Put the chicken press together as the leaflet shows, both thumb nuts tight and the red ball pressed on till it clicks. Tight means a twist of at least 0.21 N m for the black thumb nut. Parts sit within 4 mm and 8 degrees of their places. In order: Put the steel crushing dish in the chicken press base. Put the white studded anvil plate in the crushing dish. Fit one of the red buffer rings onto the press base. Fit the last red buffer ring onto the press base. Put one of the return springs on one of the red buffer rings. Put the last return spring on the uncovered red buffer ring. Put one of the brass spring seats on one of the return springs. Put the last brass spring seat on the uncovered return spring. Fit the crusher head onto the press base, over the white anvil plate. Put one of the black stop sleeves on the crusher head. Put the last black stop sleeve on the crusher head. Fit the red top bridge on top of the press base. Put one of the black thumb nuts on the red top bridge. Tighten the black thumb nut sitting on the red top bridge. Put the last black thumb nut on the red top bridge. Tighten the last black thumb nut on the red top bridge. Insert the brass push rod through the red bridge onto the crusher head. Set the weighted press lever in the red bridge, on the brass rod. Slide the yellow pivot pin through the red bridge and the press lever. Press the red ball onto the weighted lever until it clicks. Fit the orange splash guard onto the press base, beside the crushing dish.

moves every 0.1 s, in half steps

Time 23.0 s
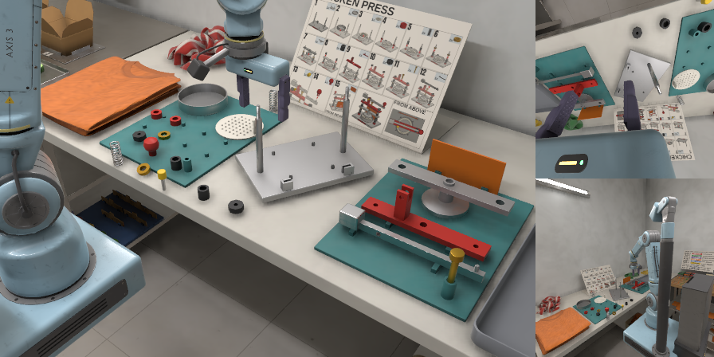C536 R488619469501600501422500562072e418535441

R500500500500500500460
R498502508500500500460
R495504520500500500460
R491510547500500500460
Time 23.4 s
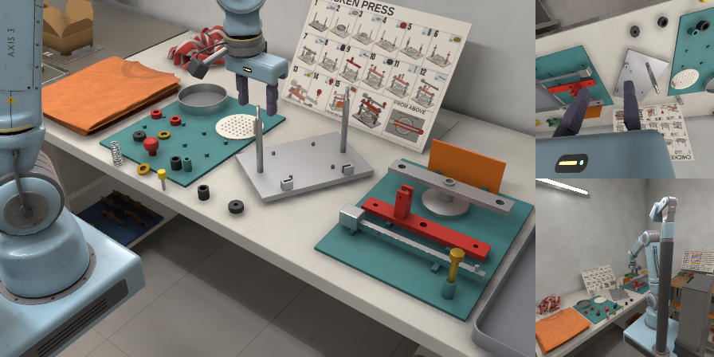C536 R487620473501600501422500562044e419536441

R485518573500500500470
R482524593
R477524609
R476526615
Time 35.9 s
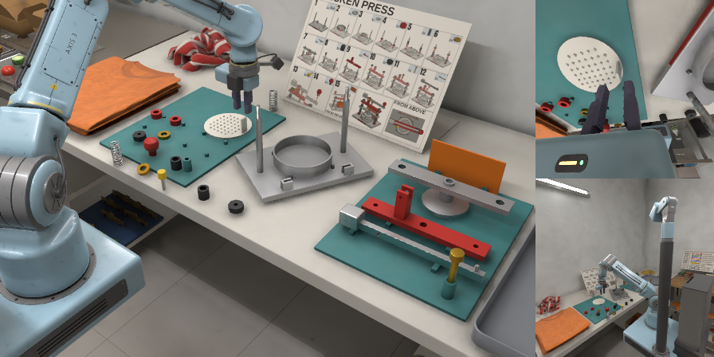C536 R483665545500600500576500435023e420576511

hold
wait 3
R498516499
R497530501502502501500
R499538502
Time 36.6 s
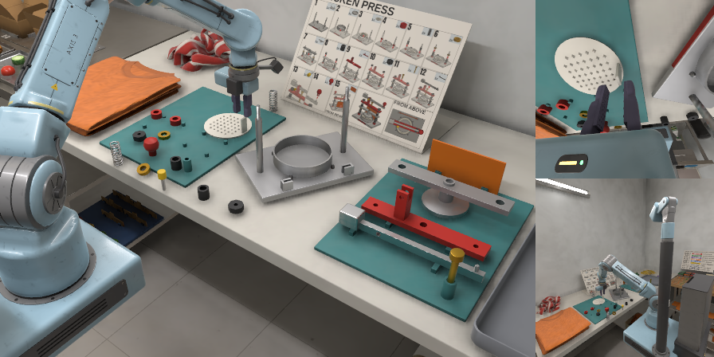C536 R483668546500600500576500435023e420577512

R500536500
R494524504
R489512508
hold
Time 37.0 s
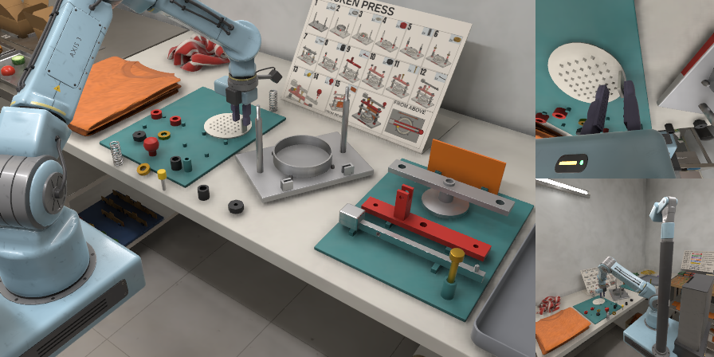C536 R482674546500600501576501434023e420580514

R499502502
R500502500500500500477
hold
hold
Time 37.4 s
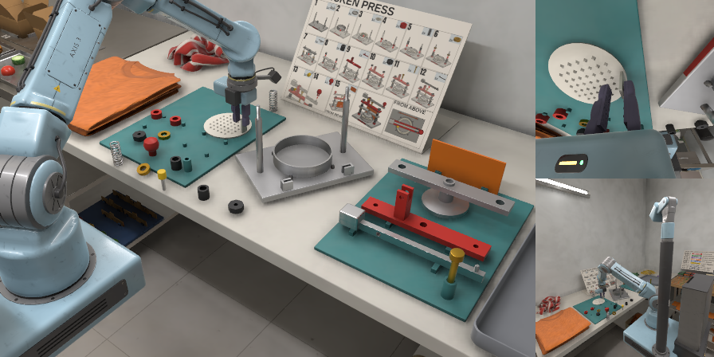C536 R481674547500600501576501434014e420580514

hold
hold
hold
hold
hold
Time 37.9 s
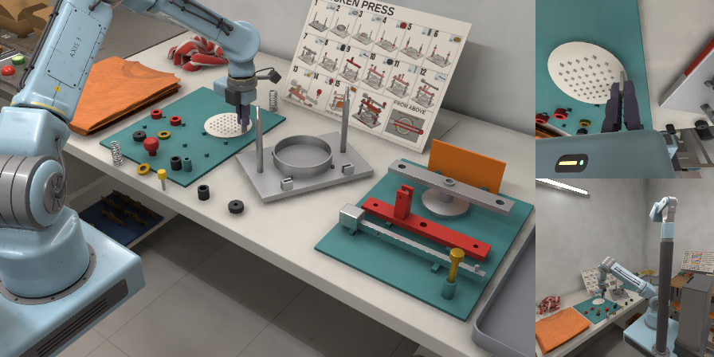C536 R481674547500600501576501434004e420580514

R500484500
R500468500500498500500
R504454497500488500500
R509446495500476500500
